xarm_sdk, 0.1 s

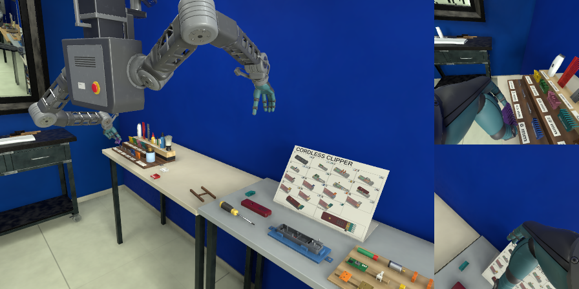R 392 -509 1340, 0 0 -100, 100 0 0, 96, tips 15 -12 123, 21 106 124, 4 106 125, -13 107 122. L 369 536 1015, 54 -16 -82, -5 -99 16, 28, tips 14 -17 125, 15 -76 126, 6 -45 63, -10 -42 56. Base. Camera -639 -1023 1534, 78 56 -30, 59 -81 3
right.set_servo_cartesian([391.7, -509.1, 1340.4, -180.0, 0.0, 90.0])
right.set_gripper_position(850)
right.move_thumb(15.0, -12.1, 123.1)
right.move_index(21.1, 105.7, 124.2)
right.move_middle(4.0, 106.3, 125.3)
right.move_ring(-12.5, 106.7, 121.6)
left.set_servo_cartesian([369.0, 535.8, 1014.7, 168.8, -33.0, 3.2])
left.set_gripper_position(247)
left.move_thumb(14.5, -17.2, 124.5)
left.move_index(15.3, -75.5, 125.5)
left.move_middle(6.5, -44.7, 63.0)
left.move_ring(-9.8, -42.4, 56.4)
base.move(0.0, 0.0, 0.0)

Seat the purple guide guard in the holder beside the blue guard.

right.set_servo_cartesian([391.8, -509.1, 1340.4, -180.0, 0.0, 90.0])
right.move_thumb(14.9, -12.0, 123.1)
left.set_servo_cartesian([396.2, 550.5, 998.4, 167.0, -42.5, 3.8])
left.set_gripper_position(114)
left.move_thumb(15.4, -27.6, 123.3)
left.move_index(16.2, -65.7, 124.2)
left.move_middle(6.5, -44.3, 63.0)
left.move_ring(-9.7, -41.5, 56.9)
base.move(-0.1, -0.3, 0.0)
